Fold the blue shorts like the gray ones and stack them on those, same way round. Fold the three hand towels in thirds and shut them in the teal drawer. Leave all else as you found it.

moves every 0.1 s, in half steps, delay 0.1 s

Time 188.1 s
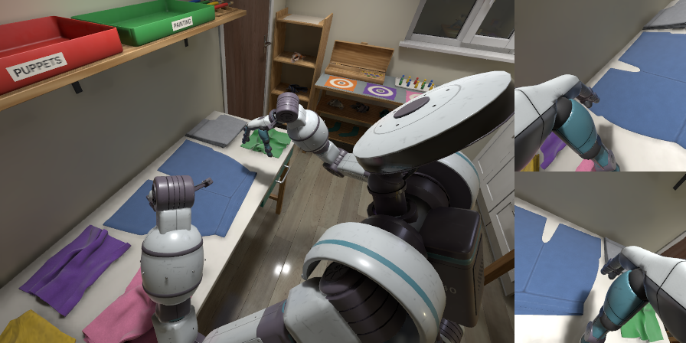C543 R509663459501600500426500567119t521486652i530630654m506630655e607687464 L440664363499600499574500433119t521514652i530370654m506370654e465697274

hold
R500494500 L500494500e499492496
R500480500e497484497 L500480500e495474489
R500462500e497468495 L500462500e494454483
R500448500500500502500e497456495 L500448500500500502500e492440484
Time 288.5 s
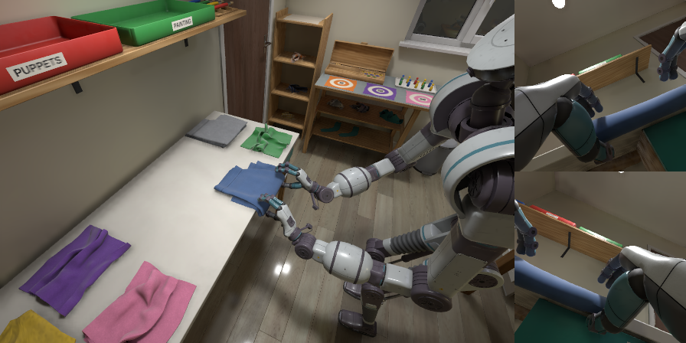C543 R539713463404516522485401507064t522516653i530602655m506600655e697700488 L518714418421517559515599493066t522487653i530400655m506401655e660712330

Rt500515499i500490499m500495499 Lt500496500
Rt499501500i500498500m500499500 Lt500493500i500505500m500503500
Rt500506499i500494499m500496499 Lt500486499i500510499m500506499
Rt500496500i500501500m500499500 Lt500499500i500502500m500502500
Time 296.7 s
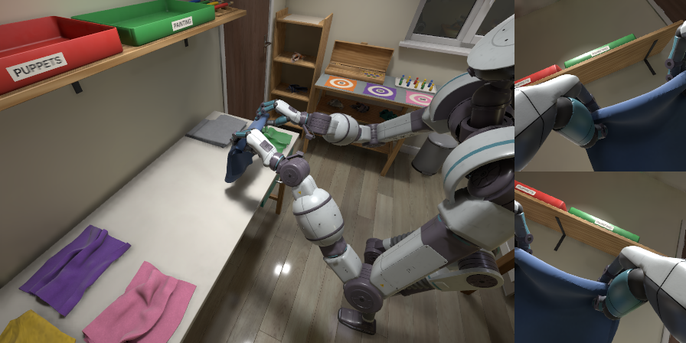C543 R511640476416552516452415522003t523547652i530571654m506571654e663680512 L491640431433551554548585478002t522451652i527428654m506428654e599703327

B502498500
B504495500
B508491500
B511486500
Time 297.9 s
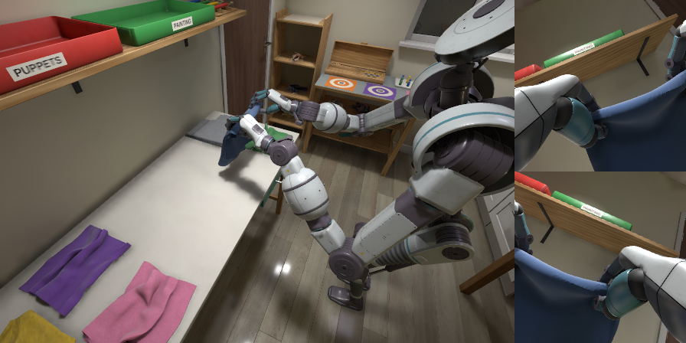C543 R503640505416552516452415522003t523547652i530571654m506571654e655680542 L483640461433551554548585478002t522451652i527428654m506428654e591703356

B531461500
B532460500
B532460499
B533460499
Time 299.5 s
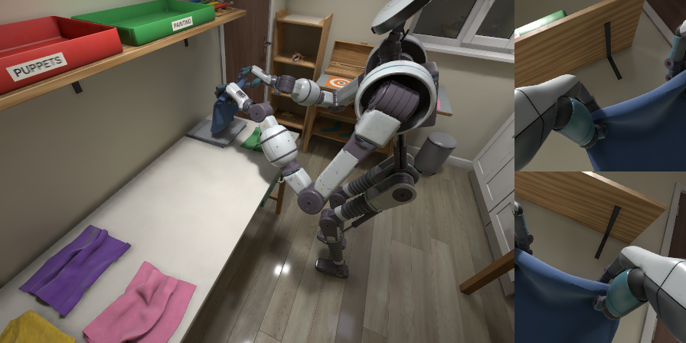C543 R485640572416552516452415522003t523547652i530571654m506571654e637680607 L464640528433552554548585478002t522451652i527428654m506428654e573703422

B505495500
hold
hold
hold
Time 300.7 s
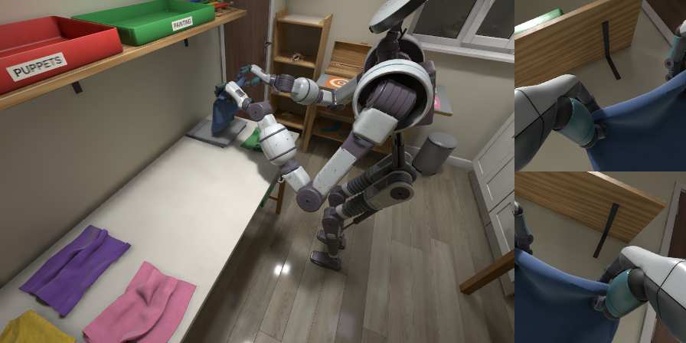C543 R484640574416552516452415522003t523547652i530571654m506571654e636680610 L464640530433551554548585478002t522451652i527428654m506428654e572703425

hold
hold
hold
hold
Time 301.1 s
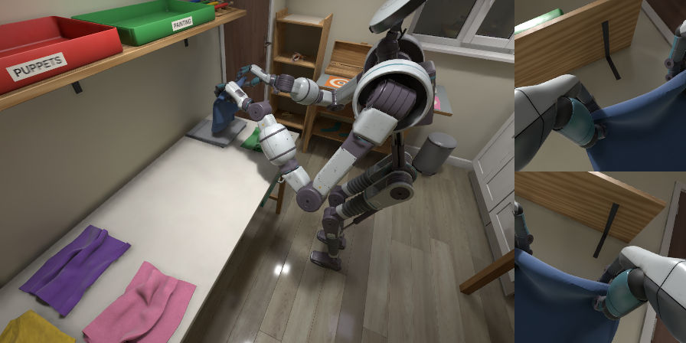C543 R484640574416552516452415522003t523547652i530571654m506571654e636680610 L464640530433551554548585478002t522451652i527428654m506428654e572703425

hold
hold
hold
hold
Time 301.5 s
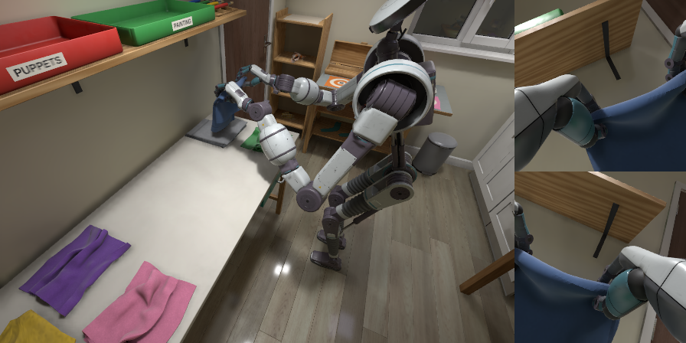C543 R484640574416552516452415522003t523547652i530571654m506571654e636680610 L464640530433551554548585478002t522451652i527428654m506428654e572703425

hold
hold
hold
hold
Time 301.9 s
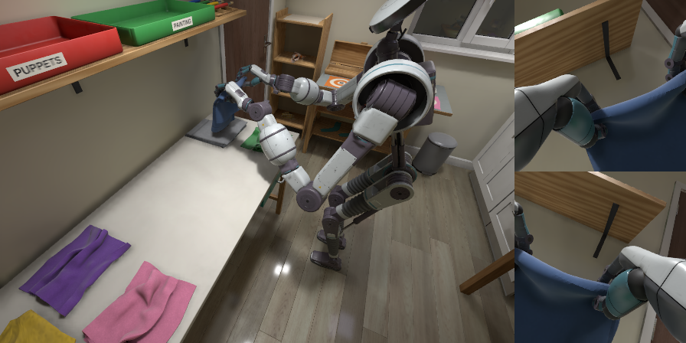C543 R484640574416552516452415522003t523547652i530571654m506571654e636680610 L464640530433551554548585478002t522451652i527428654m506428654e572703425

hold
hold
R486500503 L490500502
R471500507500498500500 L477500506500498500500
R455500511500496500500 L461500510
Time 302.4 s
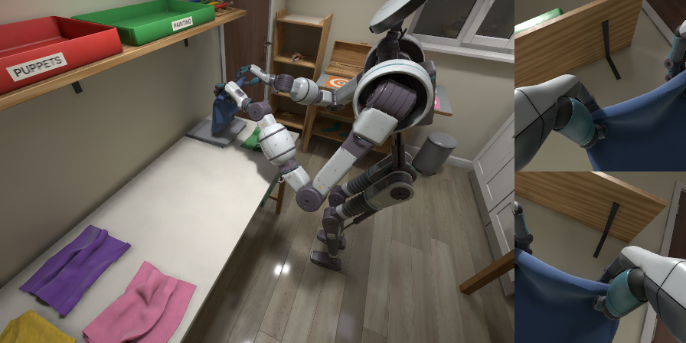C543 R481640574416552516452415522003t523547652i530571654m506571654e634680610 L462640530433551553548585479002t522451652i527428654m506428654e570703426

R446500516500496500500 L453500512500496500500
R442498517500496500500e461484502 L450500513500496500500
R444500516500496500500e462482504 L452500512500496500500
R446500516500496500500e463484501 L452498512500496500500
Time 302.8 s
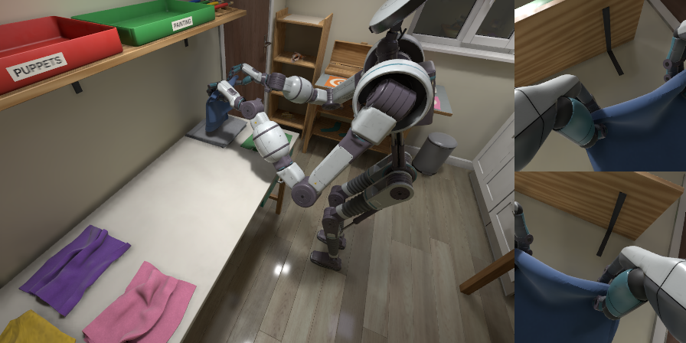C543 R471640577416552514451415521003t523547652i530571654m506571654e628678610 L452640532432552552549585479002t522451652i527428654m506428654e566701429

R447500518500496500500e465486499 L454500514500496500500
R447498518500496502500e467484498 L454500516500496500500e467482515
R449500519499496502500 L453502516500496500500e459478502
R449504517498496500500 L450502515500496500500e462478506
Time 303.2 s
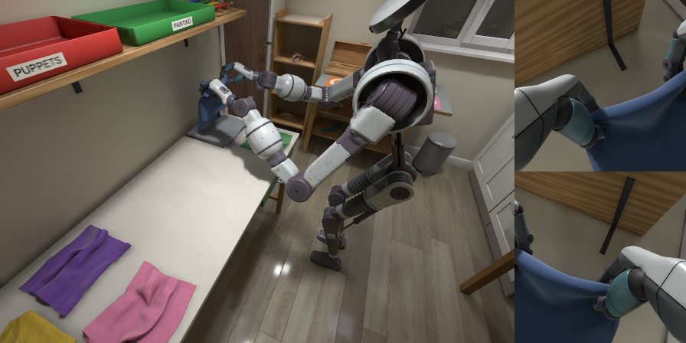C543 R460640581415552511451415519003t523547652i530571654m506571654e620675610 L442641535431552550549585481002t522451652i527428654m506428654e560698434

R449506517 L451506517
R447512520 L449512519
R448526522 L450526521
R460534514 L461534516
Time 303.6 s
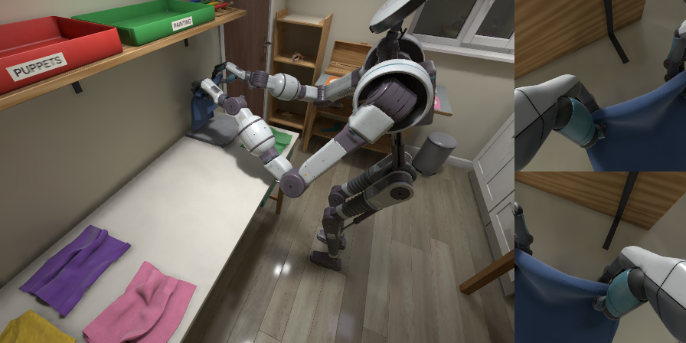C543 R449643585415552510450415519003t523547652i530571654m506571654e613672608 L432643539430552549550585481002t522451652i527428654m506428654e553694437

R477536508500500498500 L477538508500500498500
R502544500499500494500e508506498 L501544498497500495500
R517546496498500492500e518506508 L519548493496500491500
R527550491498500490500e525508510 L526548489496498491500
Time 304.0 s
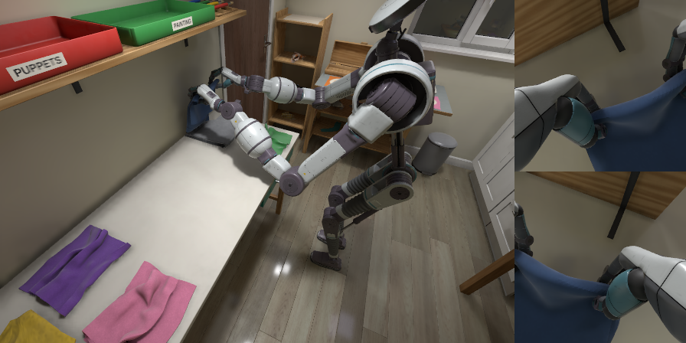C543 R446653586417555509447417520003t523547652i530571654m506571654e612674605 L429653540432555548553582480002t522451652i527428654m506429654e554695437

R528548489495500489500 L527548491497498488500
R529544491495500489500 L528546489497500488500
R531544490495500489500 L530544488495500489500
R532544488497500488500 L531546486495500489500
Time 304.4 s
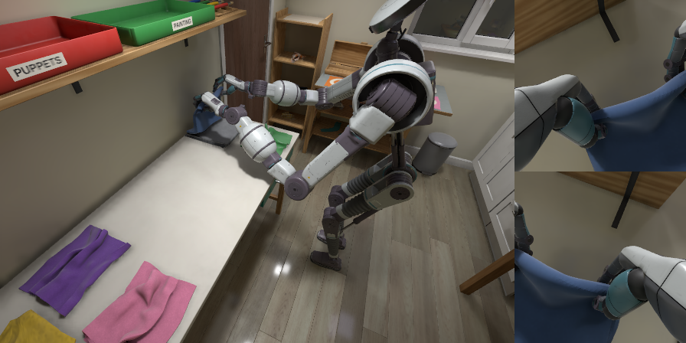C543 R452663584421561507441422523003t523547652i530570654m506571654e617676607 L435664538436562546559577478002t522451652i527428654m506429654e560698434

R533542485497500488500 L534542489495500489500
R534542487495500489500e526500514 L536542487495500489500
R534544487495500489500 L534542487495500489500
R532544490497500488500 L534544487497500488500
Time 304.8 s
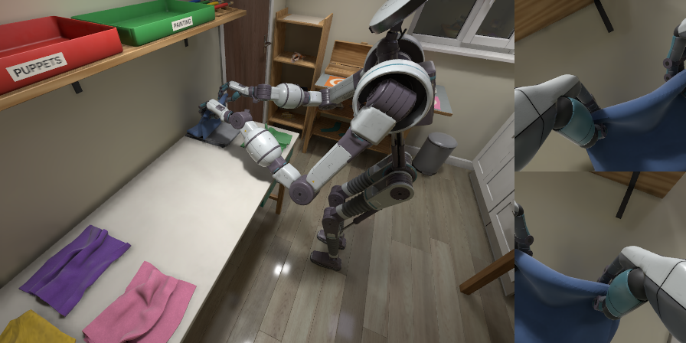C543 R458671581426567506436427525003t523547652i530570654m506571654e622677608 L441671535441567544564573476002t522451652i527428654m506429654e564700431

R531544486497498486500 L532544490497500488500
R532544488495498487500 L532544490495500489500
R532544490495500489500 L530544488495500489500e516504475
R532546488495500489500 L530546488495500487500e516504475
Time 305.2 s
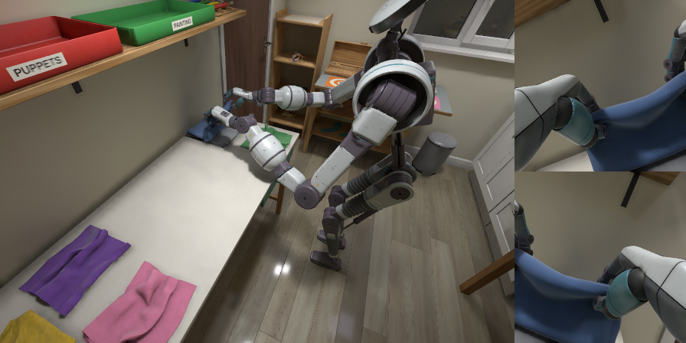C543 R465681578432573503430433526003t523547652i530570654m506571654e627678610 L448681533446573542570567474002t522451652i527428654m506429654e570703428

R530544488497500488500 L530544488495500487500
R530546488497500486500 L532546488495500487500
R530546488495500487500e519498510 L532544488495500489500
R532542488495500487500 L532542488497500488500
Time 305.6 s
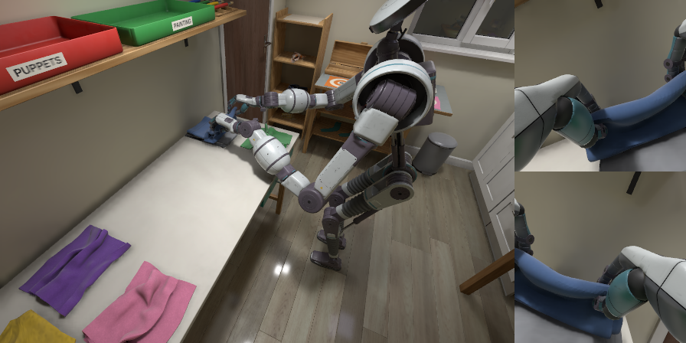C543 R472691576438578501425440528003t523547652i530570654m506570654e632679610 L455691530453579540575560472002t522451652i527428654m506429654e574704424

R532542488497500488500 L532542488497500488500
R526534489498500490500 L526534489496500491500
R519524493 L519522493
R510510498499500496500t504535484 L508510498499500496500
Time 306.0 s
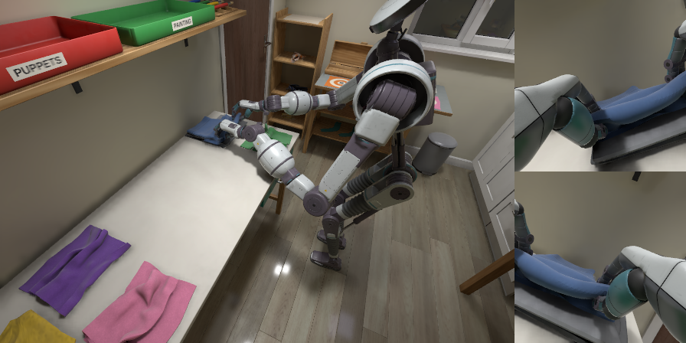C543 R479699573443582499421446530003t523547653i530570654m506570654e636680611 L462698528458582538579554471003t522451652i527428654m506429654e580706420

hold
hold
L500504500
hold
R495498503500500500500 L497494503500500502500
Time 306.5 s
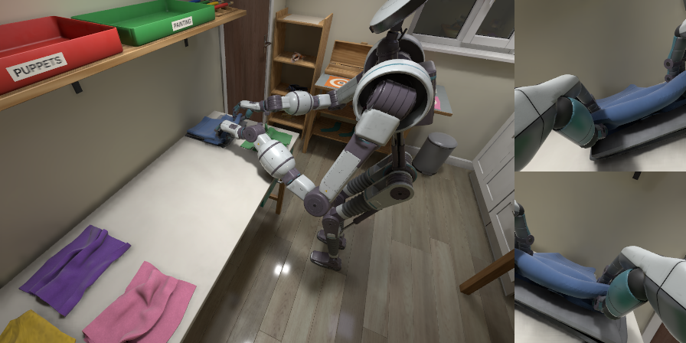C543 R479699573444583499421447530003t523547653i530570654m506571654e636679611 L462699527459583538579553471003t522451652i527428654m506429654e580706420

R491486504501500504500 L489484505501502504500
R484472508501500506500 L484470508501502506500
R480460511502500508500e487492505 L478456512502500508500
R476452512504500509500e485490506 L477450514504500509500
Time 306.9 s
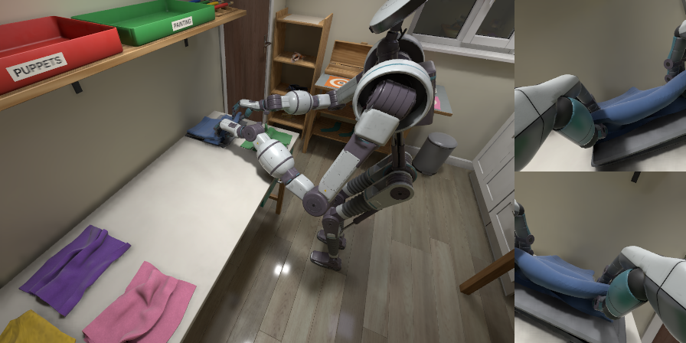C543 R478696574442582500422445530003t523547653i530570654m506570654e636679611 L461696528457582539578555470002t522451652i527428654m506429654e578706421

R478452512505500511500e484492502 L474452513504502509500
R476452512503502512500e484494500 L472452511505502511500
R474454513502502510500 L472452511505502511500
R472452513505500511500 L474452513505500511500
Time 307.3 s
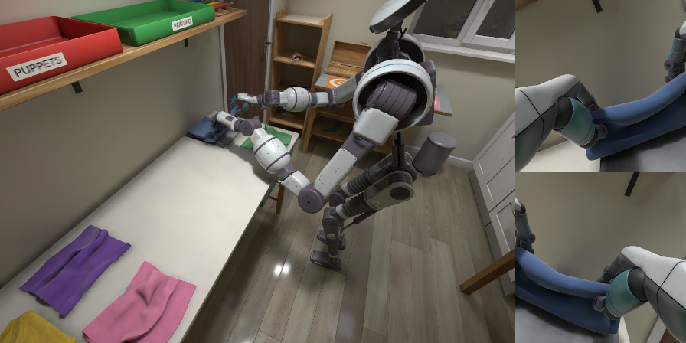C543 R473686576437577502426439529003t523547653i530570654m506570654e632678612 L455685531452577541574561471002t522451652i527428654m506429654e573704423

R474450511505500513500 L472448513505500513500
R474446511503500514500m500489495 L472448513505500513500
R472444511504500516500 L470444512505500513500
R469444514506500515500e476494496 L470446512505500513500
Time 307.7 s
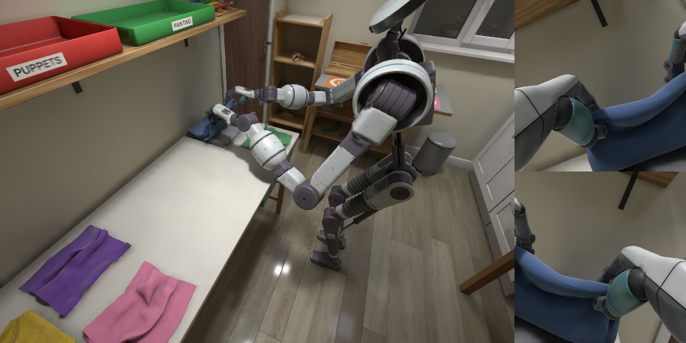C543 R467676579431572504432432527003t523547653i530570654m506571654e628677611 L449675534445571544568568473002t522451652i527428654m506429654e568702427

R468452512505500513500e476496494 L468450512506500515500
R466460513506500515500e476502488 L468460512506500515500
R466474513506500515500 L466474513505500513500
R463492516505502513500 L460494514505500511500
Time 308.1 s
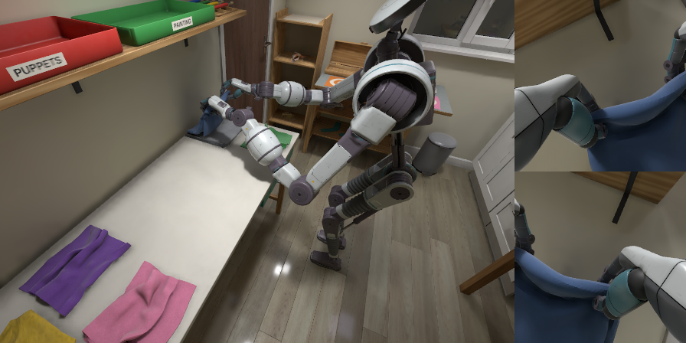C543 R459665582424564507439425524003t523547652i530570654m505571654e623676609 L442664537439564547561576476002t522451652i527428654m506429654e563700431

R455510518502502510500 L455512518504500509500m500512495
R462534514501500506500 L465532515
R477544508500500502500 L480544509
R496550501500500498500e504514484 L496550501500500498500i502524490
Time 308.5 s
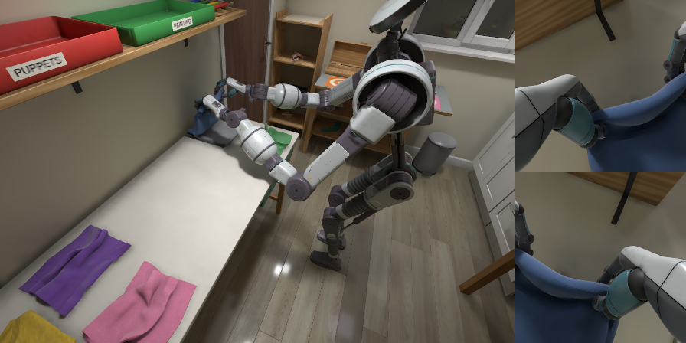C543 R451666585420559509444420522003t523547652i530570654m505571654e618679603 L433666540435559548556580478002t522451652i527428654m505429654e560699436

R509548496497500495500 L509548496497500495500
R521546495496500491500 L518544491496500491500
R528544489495500487500 L528542489495500489500e517508477
R536536487495500487500 L536538487495500487500t503467485e520510472
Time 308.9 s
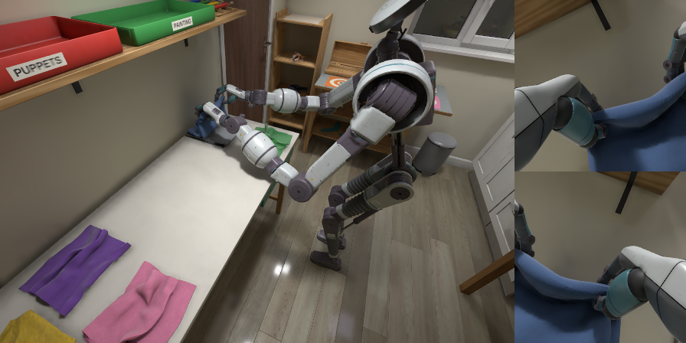C543 R453678584423563507440424524003t523547652i530570654m505571654e621682602 L435677539438563547560576476002t523451652i530428654m505429654e565701434

R543532483497500486500 L543534483495500487500e524510471
R547534482497500486500 L547532482495500487500e526512471
R547530482495500487500 L549530481495500487500e526510473
R545534482494500485500 L545532482495500487500e525510475
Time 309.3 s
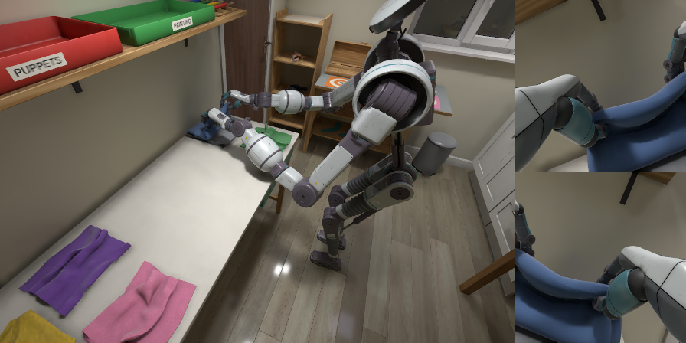C543 R462685581429570505433430526003t523547653i530570654m505571654e628681606 L444685536444570544566570474002t523451652i530428655m505429654e570703428

R543530481495500487500 L543530483495500487500e525508475
R543532483495500489500 L543532483495500487500e525508475
R543530483495500489500 L543530483495500489500
R545526482497498488500 L545528482497500488500
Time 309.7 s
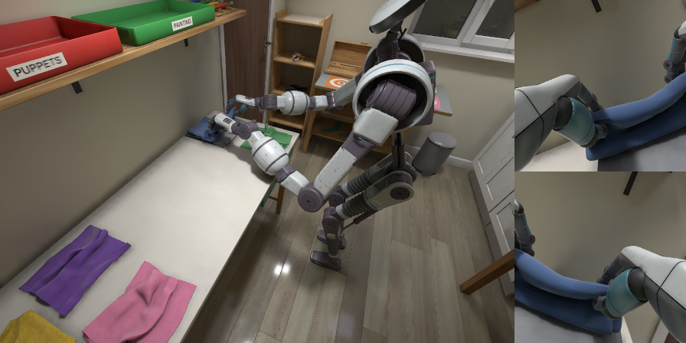C543 R472692577435576503428437529003t523547653i530570654m505570654e634682608 L454692532450576542572563471002t523451652i530428654m505429654e576705423

R545526482498498490500 L545524482498500490500
R540522486498500492500 L537522484496500493500
R528516489e518498506 L528516489
R515508494e510494508 L515510494
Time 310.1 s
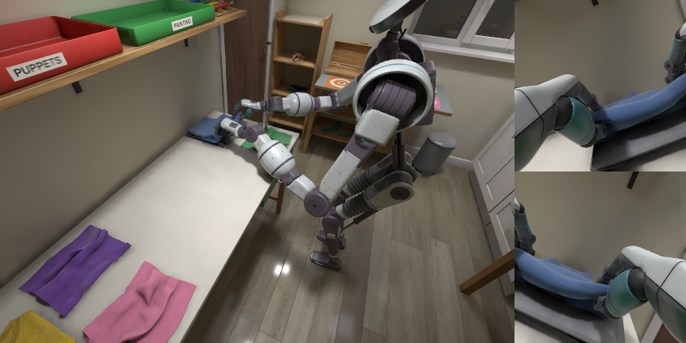C543 R480697574439579501424442530003t523547653i530570654m505570654e640682609 L463696528455580540576558470002t523451652i530428654m505429654e582707419

R506506499500500498500e503496505 L506504499
Re499500502
L500500500500500498500
hold
